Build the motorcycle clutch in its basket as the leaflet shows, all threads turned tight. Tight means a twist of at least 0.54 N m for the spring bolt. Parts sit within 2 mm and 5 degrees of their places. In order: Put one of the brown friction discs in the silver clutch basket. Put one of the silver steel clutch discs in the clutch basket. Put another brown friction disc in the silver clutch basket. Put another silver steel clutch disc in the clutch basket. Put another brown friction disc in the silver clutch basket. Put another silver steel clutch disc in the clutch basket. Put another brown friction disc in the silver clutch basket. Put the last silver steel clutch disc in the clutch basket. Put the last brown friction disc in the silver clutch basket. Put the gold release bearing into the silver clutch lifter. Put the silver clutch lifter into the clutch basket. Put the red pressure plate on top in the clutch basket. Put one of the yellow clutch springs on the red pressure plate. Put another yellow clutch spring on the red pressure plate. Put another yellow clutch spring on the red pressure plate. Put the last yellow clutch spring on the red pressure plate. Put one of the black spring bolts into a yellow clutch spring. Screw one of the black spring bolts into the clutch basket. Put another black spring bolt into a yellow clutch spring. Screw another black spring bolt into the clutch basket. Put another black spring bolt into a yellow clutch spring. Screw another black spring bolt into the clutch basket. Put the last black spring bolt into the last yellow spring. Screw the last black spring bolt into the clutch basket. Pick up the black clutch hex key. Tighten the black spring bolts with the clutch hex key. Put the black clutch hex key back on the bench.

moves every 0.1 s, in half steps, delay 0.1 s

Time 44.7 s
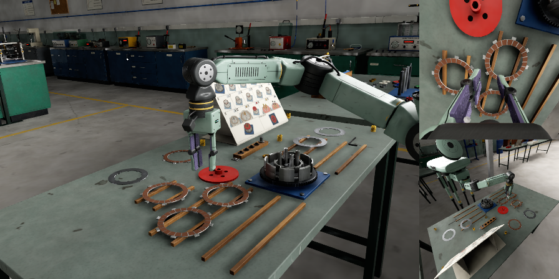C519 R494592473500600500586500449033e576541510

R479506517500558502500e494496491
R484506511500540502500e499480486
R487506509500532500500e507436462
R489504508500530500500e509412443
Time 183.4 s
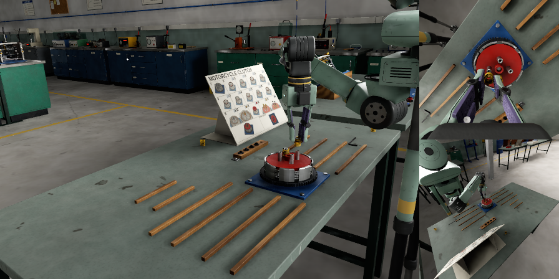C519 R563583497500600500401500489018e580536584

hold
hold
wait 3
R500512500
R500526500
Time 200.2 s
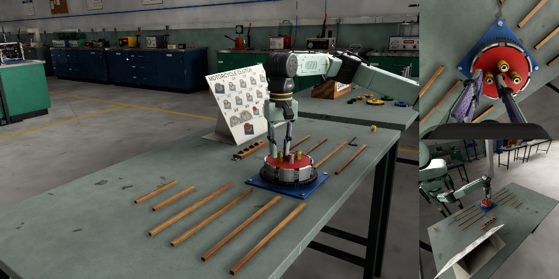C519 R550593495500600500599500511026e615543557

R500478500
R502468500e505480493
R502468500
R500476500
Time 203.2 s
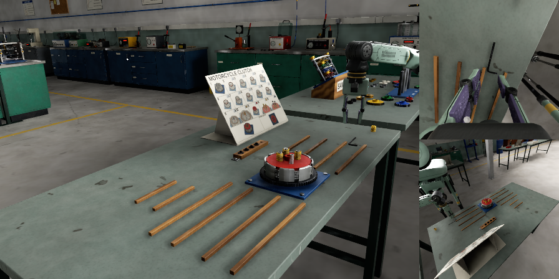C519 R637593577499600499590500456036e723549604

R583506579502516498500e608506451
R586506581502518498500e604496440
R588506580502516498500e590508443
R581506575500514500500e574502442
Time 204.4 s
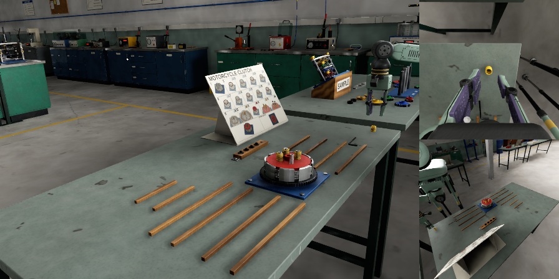C519 R670596607500600500578500438036e755550583

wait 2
R498524498
R496546499
R496548499
R498542498
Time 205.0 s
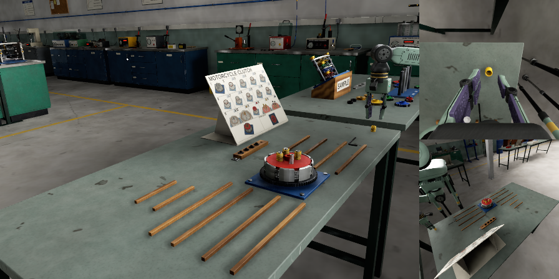C519 R669600607500600500578500438036e755553584

R500536500
R500530500
R500516498
R500504500
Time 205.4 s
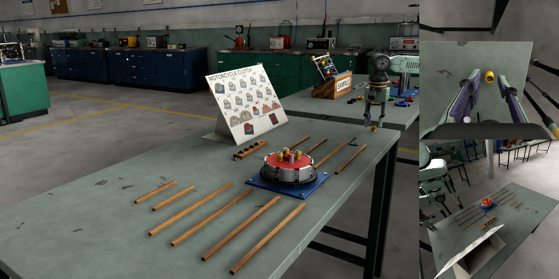C519 R669609606500600499578499438036e756557584

hold
R500500500500502500474
hold
hold
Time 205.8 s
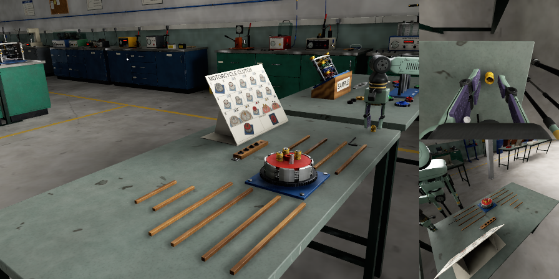C519 R669609606500600500578500437034e756557584

hold
hold
hold
hold
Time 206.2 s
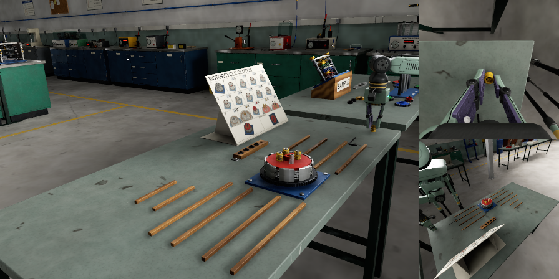C519 R669609606500600500578500437018e756557584

hold
hold
hold
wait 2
R497480496500496500500e501482496
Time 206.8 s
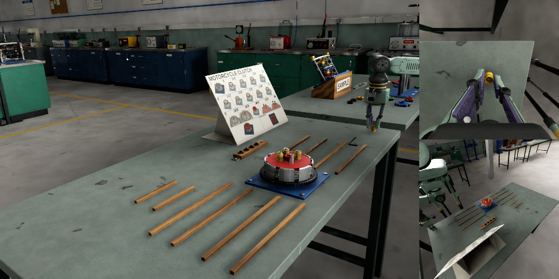C519 R669609606500600500578500437018e756557584

R489462488500492500500e492476502
R464464462500478500500e475480519
R438474435500462500500e455482538
R422478420500454500500e436478548
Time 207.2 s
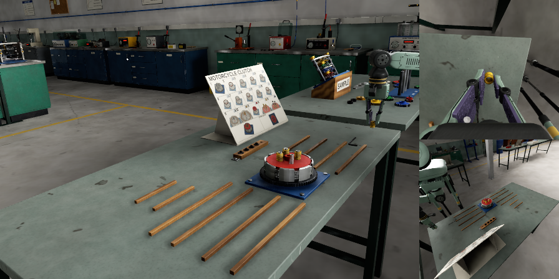C519 R665603603500600500583500444018e754554586

R418476417500452500500
R417476413498450500500
R417478413498450500500
R417478415498450502500
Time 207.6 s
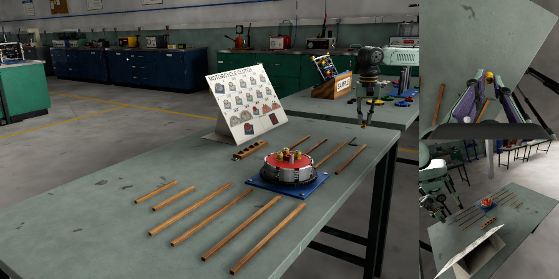C519 R648598584501600501597499477018e736548597

R417476413498450502500e383472536
R417478415498450500500e379468527
R417478415498450500500
R415478415498450500500
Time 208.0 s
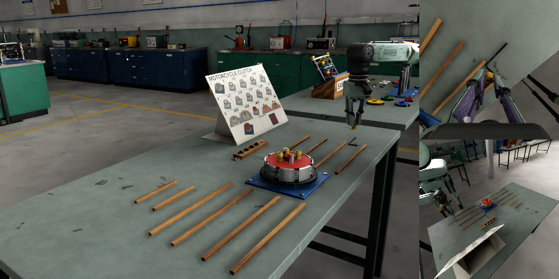C519 R630593566500600501599499515018e711541605

R417480415498450502500
R417482415498452502500e354514495
R415486413498450502500e352520483
R417490415500450500500
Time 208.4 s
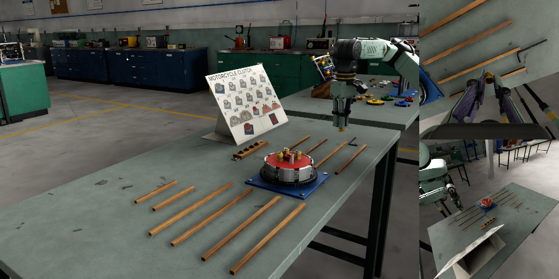C519 R610588544501600500584500555018e671540604

R417490415500450502500
R417490413498450502500
R417492415498452502500
R415492415500450502500e400500431
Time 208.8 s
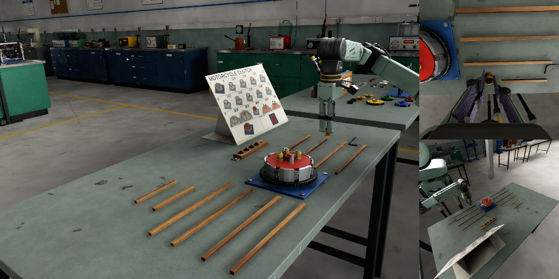C519 R592586525501600500557499582018e645541592

R413492414500448502500e404500421
R415492413498450502500e412506418
R415492415498450502500e421510414
R420492420499452504500e431508412
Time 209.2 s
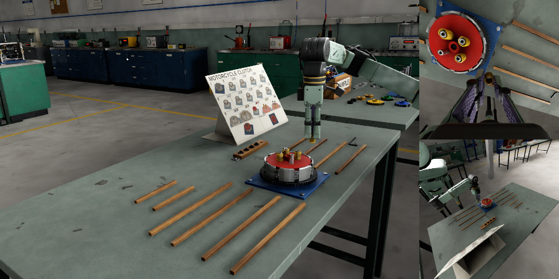C519 R573584505502600500522500598018e624542573

R426492425499456504500e442508414
R442494445500466502500e459506431
R460498463500478502500
R478500482498488502500
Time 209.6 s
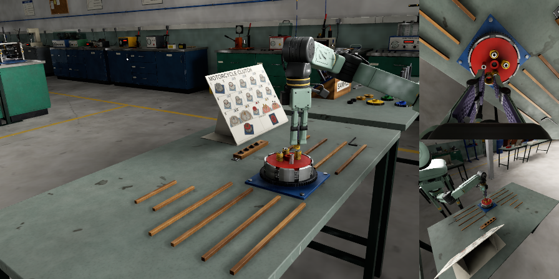C519 R560583492501600500494500600018e616543559

hold
R498498502500500502500
hold
hold
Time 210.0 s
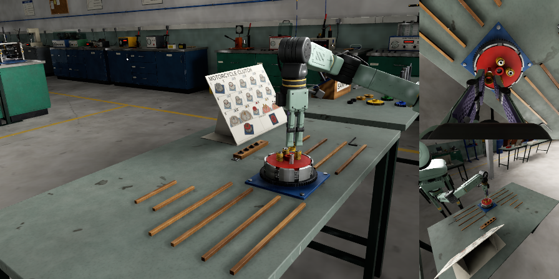C519 R558583489500600500489500599018e614544556

hold
hold
R498514502
R499528504
R499534504
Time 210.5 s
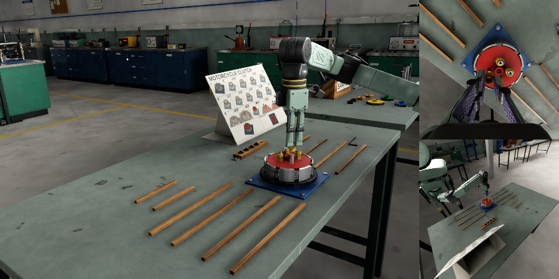C519 R557585489500600500489500599018e614545557

R500532502
R500530500
R500526500
R500516502
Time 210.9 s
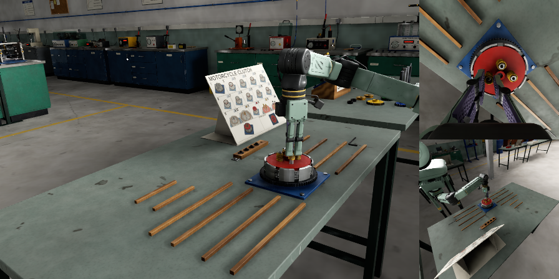C519 R557591490500600500489500599018e613548558

Re503496504
hold
R498500500500500500500
hold
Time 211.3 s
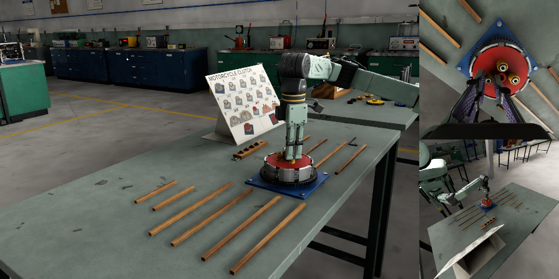C519 R557593490500600500489500599018e613548559

hold
R500498502500500500510
R500498502500500500508
R500500500
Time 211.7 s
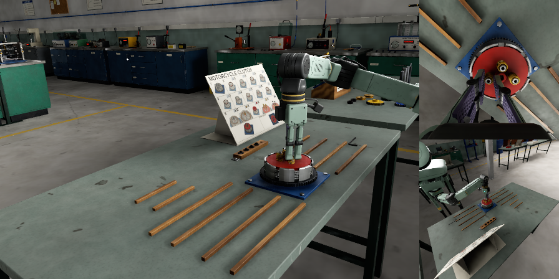C519 R557593490500600500489500599019e613548559

hold
hold
hold
R500498500
R500484500
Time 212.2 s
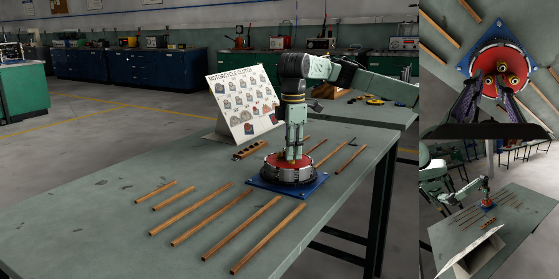C519 R557593490500600500489500599026e613548559

R500470500
R500468500
R500472500
hold
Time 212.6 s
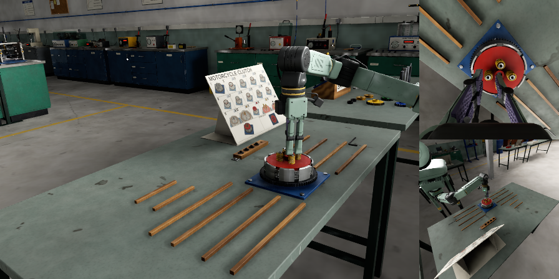C519 R557587490500600500489500599026e614546557

R500494500
hold
hold
hold
R490500520500498500492
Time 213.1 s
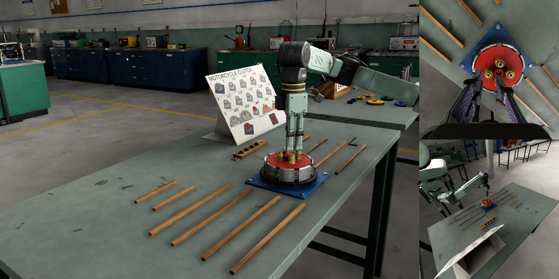C519 R557585490500600500489500599026e614545557

R478502543500496500500e508500517
R465502566500492500500e511502522
R456500583500490500500e509506523
R452502594500488500500e509510525
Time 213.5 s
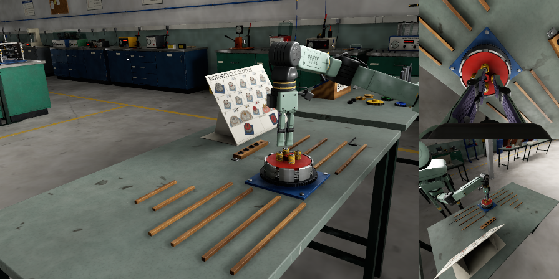C519 R551586501500600500484500599018e615546560

R449506598500488500500e506510519
R447512599500488500500e505512515
R447518599500488502500e500512510
R450524596502488502500
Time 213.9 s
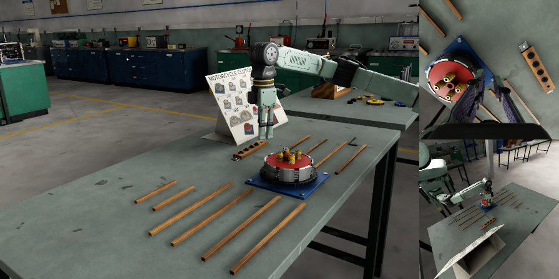C519 R539588524501600499474501597018e616549565

R451528598502488502500
R453528589500490502500
R457528580500490502500
R466522562502492502500
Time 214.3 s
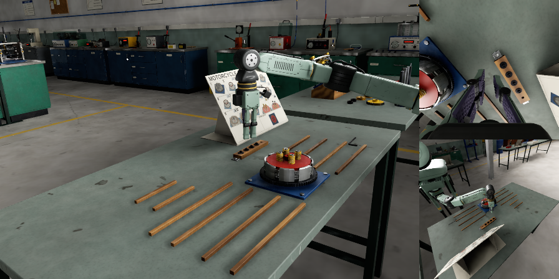C519 R530593542501600499467501595018e615552564

R475514540502494502500
R488506519
hold
hold
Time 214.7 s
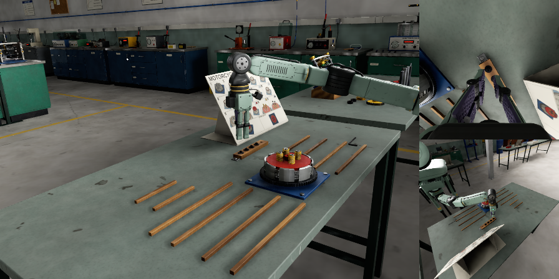C519 R525596550501600499464501593018e613555561

hold
hold
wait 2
R498518498e503502504
R498538498
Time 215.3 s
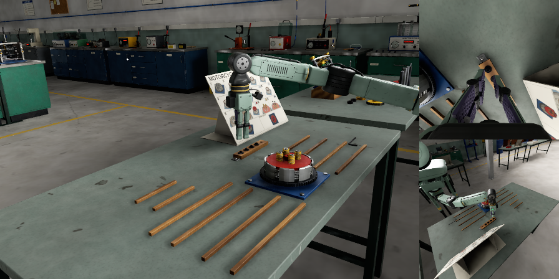C519 R525596550500600500464500593018e613555561

R498550498
R496550499
R498542498
R500530500
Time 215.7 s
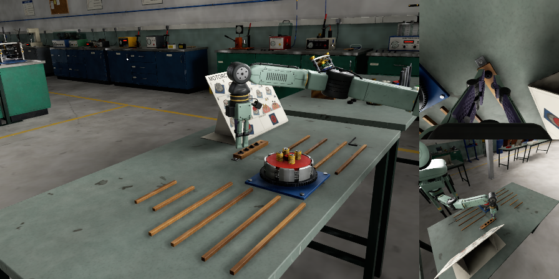C519 R525605549500600500464500593018e613559563

R502516500
hold
hold
R500500500500500500482
hold
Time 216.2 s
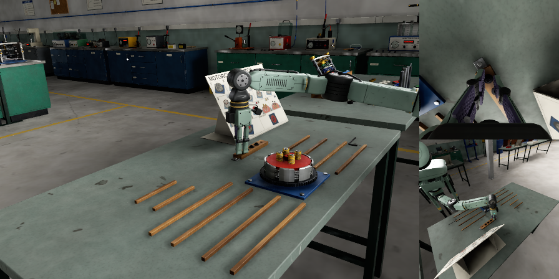C519 R525609549500600500464500593018e613561564

hold
hold
hold
R498500500
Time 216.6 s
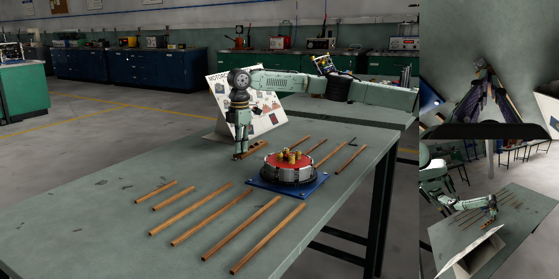C519 R525609549500600500464500593005e613561564

hold
hold
hold
hold
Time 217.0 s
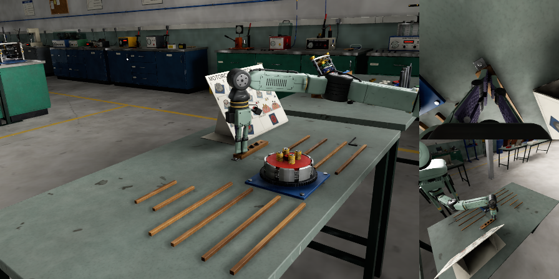C519 R525609549500600500464500593004e613561564

hold
hold
R500478498500498500500
R503460493500490500500
R516460476500462502500e510476510
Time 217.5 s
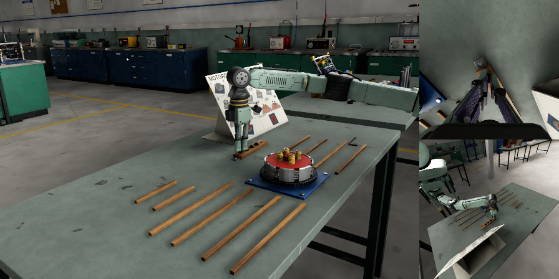C519 R525606549501600500462500593004e613560563

R527472460500432502500e515480522
R533476452500418500500e512488520
R533478450500418498500e509492513
R533480450500418498500e508490509
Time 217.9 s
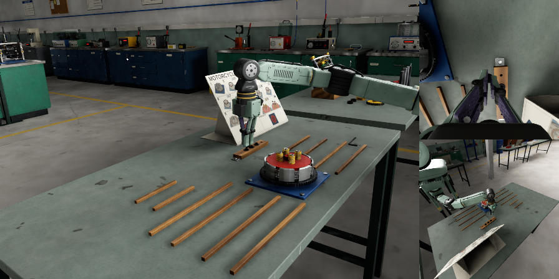C519 R532599539499600501417499556004e616556567

R533480450500418498500e505492505
R533478450500416498500e503496504
R533478450500416498500e502494502
R533480450498418498500e502494502
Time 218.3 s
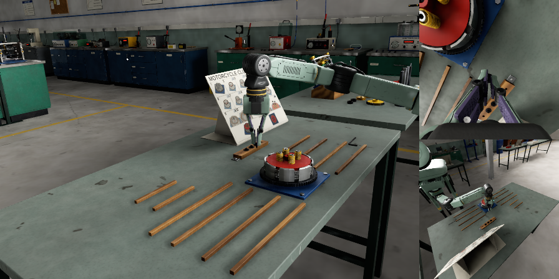C519 R538595530500600501400500505004e617555568

R533480450498416498500e500496498
R531478451500416500500e499496496
R531478451500418500500e503480493
R533478450500418498500e504470491
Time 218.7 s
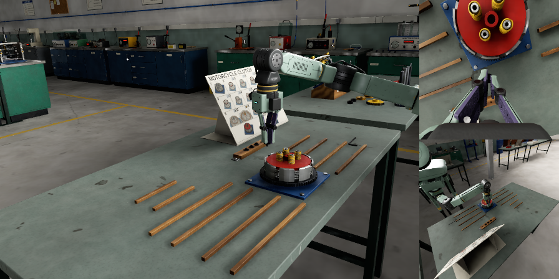C519 R546590517500600500421500438004e617552568

R533478450500416498500e500476488
R531480451500416500500e496492489
R531480453500420500500e494500489
R528482458500432500500e494500489
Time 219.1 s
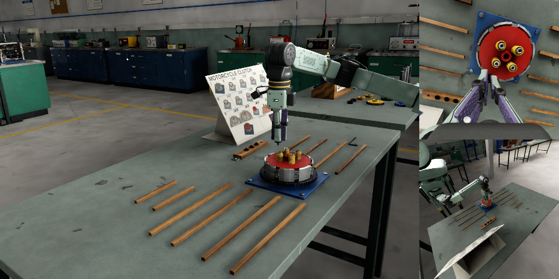C519 R553585507500600501474500404004e617549566

R520488469500450498500e494498489
R511494483500470498500
hold
hold
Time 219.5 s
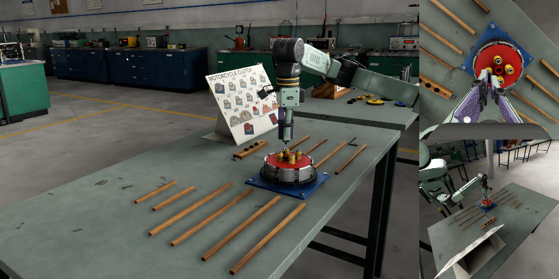C519 R556584502500600501498501400004e616548564

hold
hold
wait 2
R500512500
R500524498498500500500
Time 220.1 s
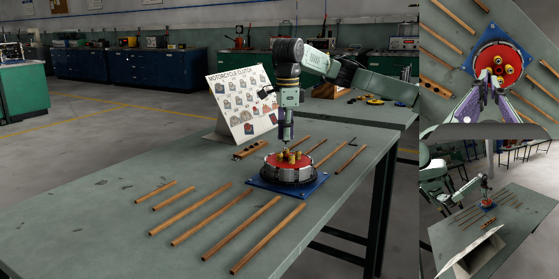C519 R556584502500600500498500400004e616549564

R500528498
R500522500
hold
R500504498
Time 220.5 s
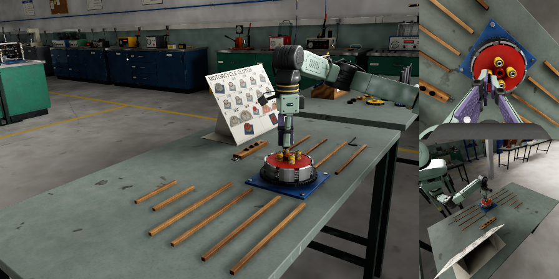C519 R556589502500600500498500400004e616552565

hold
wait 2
R498502498500546500500e504492501
R498500498500592500500
R498500498498610500500e506482501
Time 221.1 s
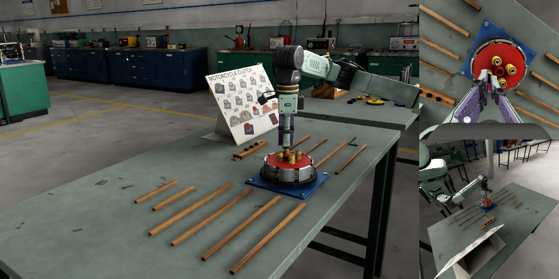C519 R556589502500600500475500403004e616551565

R496500501498612500500
R496500501500612500500e506480499
R496500501500610500500
R498500500500610502500e508476498
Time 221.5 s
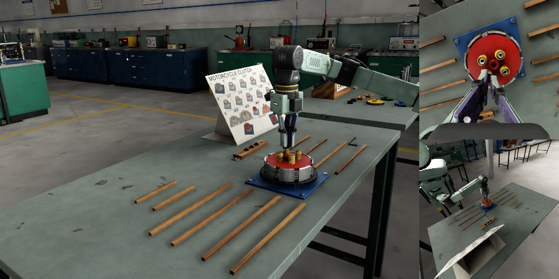C519 R556589502500600500411500454004e617547565

R498500500500610502500
R498500500500612500500e507476496
R498500502500610500500
R498500502500612500500e509474496
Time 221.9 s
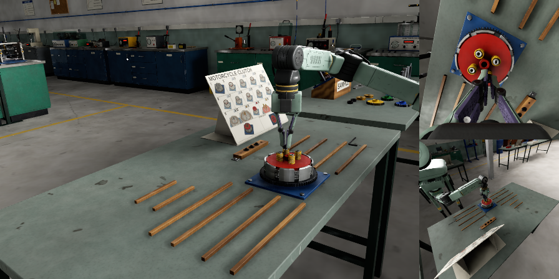C519 R556589503500600500406500534004e619543565

R498500502500612500500
R498500502500612500500e500500500
R500500502500610500500
R500500502500612500500e498502500
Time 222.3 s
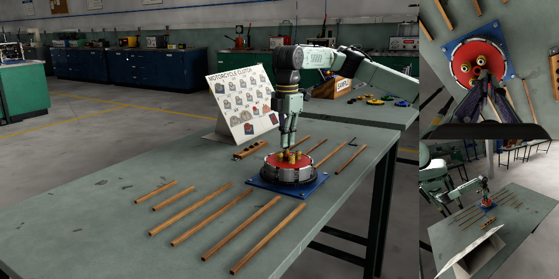C519 R556589503500600500472500596004e620540565

R500500500502610500500
R500500500500610500500
R500500500500612500500e498506502
R500500500500612500500
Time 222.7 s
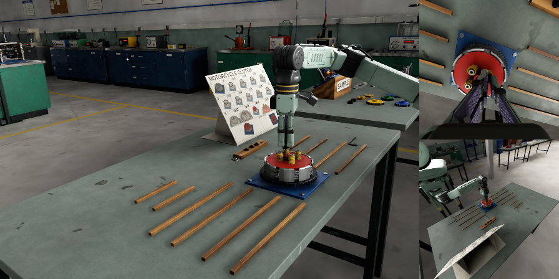C519 R556589503500600500543500590004e621539565

R500500500500612500500
R500500500500612500500e498506502
R500500498500612500500
R500500498500610500500
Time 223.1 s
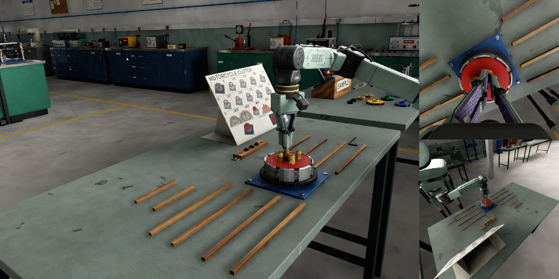C519 R556589503501600500596500528004e620540565

R500502498500602500512e509476494
R500502500500564500500
R500502500500522500500
hold
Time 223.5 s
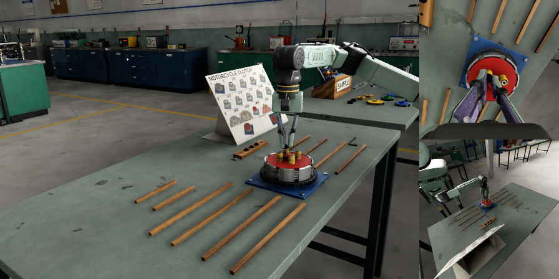C519 R556589503500600500595499469017e621537565

R500498500500490500500
R500496500500448500500
R500496502500406500500e493520504
R500498502500386500500
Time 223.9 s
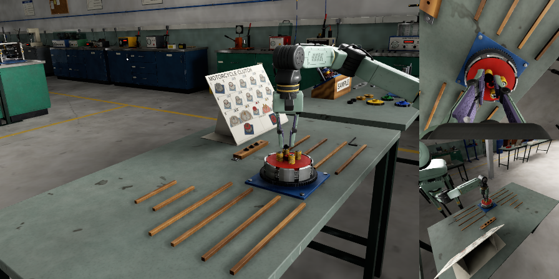C519 R556588503500600500600500495018e621538565

R498500502500382500500e491524504
R498500502500384500500
R498500500500382500500e492522502
R498502500500380500500
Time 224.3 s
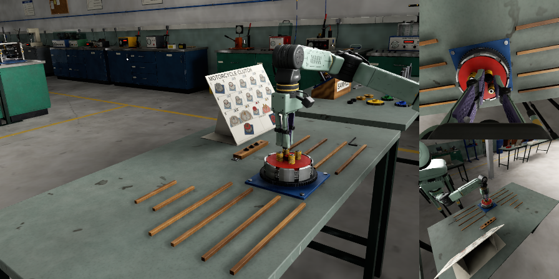C519 R556588503500600500568500574018e619543566

R498500500500380500500e492520500
R498500500502384500500
R498500498500384500500e493516497
R498502498500382500500
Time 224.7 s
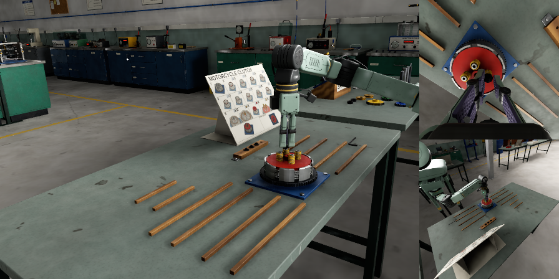C519 R556588503500600500474500597018e617549566

R498500498500380502500e498508500
R500500498500382500500e504488499
R500498498500382500500
R500500498500384500500e495506497
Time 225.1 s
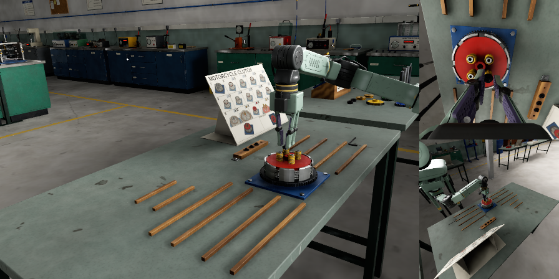C519 R555588503500600500408500539018e616550565

R500502498500382500500e502496502
R500500498500380502500e504490501
R502500498500382502500
R502500498500382500500e496512499
